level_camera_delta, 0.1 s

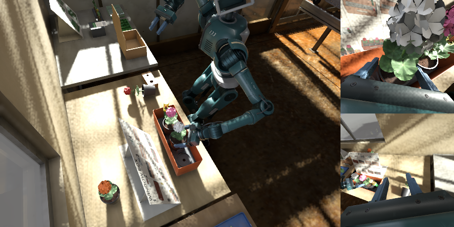R -52 585 988, -56 55 -62, -74 0 67, 46. L 89 923 534, -79 59 16, 21 1 98, 97. Base. Camera 1045, 4 80 60, 100 -5 0

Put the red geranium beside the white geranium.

R500500500 L500499500500500500507
